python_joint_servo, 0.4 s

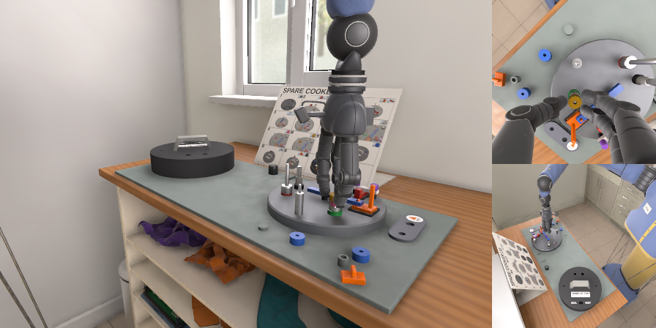R joints 107 47 -116 106 -73 8 84, 747 -306 77, 1 3 -100, 44 90 4, 23, tips 0 -23 177, 15 22 179, -15 22 178. Torso joints 716. Base. Camera 362 -701 278, 43 86 -27, 89 -45 -1
arm.servo_j([1.871, 0.824, -2.016, 1.856, -1.267, 0.133, 1.466])
arm.gripper.move(0.023)
arm.move_thumb(0.000, -0.023, 0.177)
arm.move_index(0.015, 0.022, 0.179)
arm.move_middle(-0.015, 0.022, 0.178)
torso.move(0.716)
base.move(0.000, 0.000, 0.000)

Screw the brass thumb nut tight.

arm.servo_j([1.915, 0.797, -2.088, 1.842, -1.230, 0.178, 0.697])
torso.move(0.715)
